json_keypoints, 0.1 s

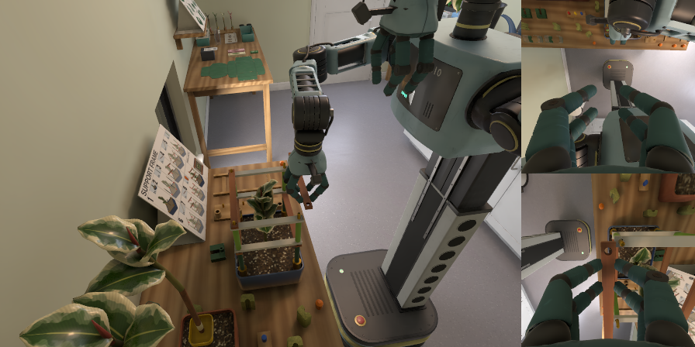R 422 107 339, 1 0 -100, 100 -1 1, 12, tips 19 -13 130, 19 14 130, -19 14 130, -19 -14 130. L 284 141 624, 0 0 -100, 0 -100 0, 30, tips 19 23 131, 19 -23 131, -19 -23 131, -19 23 131. Base. Camera 564 592 834, -6 -76 -65, -99 12 -6
{"right": {"points": [421.2, 107.1, 458.8, 406.2, 107.3, 338.7, 437.7, 107.1, 338.9], "thumb": [18.8, -13.4, 129.8], "index": [18.6, 14.3, 130.2], "middle": [-18.6, 14.1, 130.2], "ring": [-18.6, -13.8, 130.0]}, "left": {"points": [284.3, 141.1, 743.8, 284.1, 116.1, 623.8, 284.1, 166.1, 623.8], "thumb": [18.6, 23.1, 131.0], "index": [18.6, -23.1, 131.4], "middle": [-18.6, -23.1, 131.4], "ring": [-18.6, 23.1, 131.4]}, "base": [0.0, 0.0, 0.000]}

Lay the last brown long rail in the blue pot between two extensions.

{"right": {"points": [425.8, 107.2, 457.0, 416.5, 107.3, 336.9, 436.5, 107.1, 337.0], "thumb": [18.8, 4.7, 121.6], "index": [18.6, -14.6, 113.4], "middle": [-18.6, -13.6, 114.6], "ring": [-18.6, 13.7, 114.5]}, "left": {"points": [284.2, 141.1, 743.8, 284.0, 116.3, 623.8, 284.0, 166.2, 623.8], "thumb": [18.6, 23.1, 130.3], "index": [18.6, -22.8, 131.5], "middle": [-18.6, -22.9, 131.5], "ring": [-18.6, 22.9, 131.5]}, "base": [0.2, 0.0, 0.000]}
